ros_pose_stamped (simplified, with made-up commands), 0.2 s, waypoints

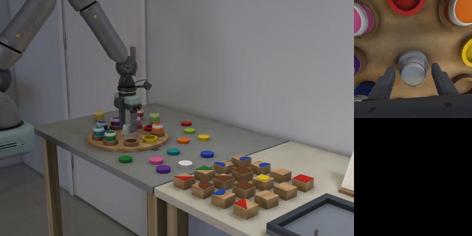R 450 -169 49, 0 0 -100, 0 -100 0, 58. Camera -478 -1511 522, 63 73 -26, 75 -66 0
pose: {position: {x: 0.4504, y: -0.1690, z: 0.0489}, orientation: {x: -1.000, y: -0.001, z: 0.001, w: 0.000}}
gripper: {position: 0.0577}

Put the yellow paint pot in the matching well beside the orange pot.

pose: {position: {x: 0.4504, y: -0.1690, z: 0.0689}, orientation: {x: -1.000, y: -0.001, z: 0.002, w: 0.000}}
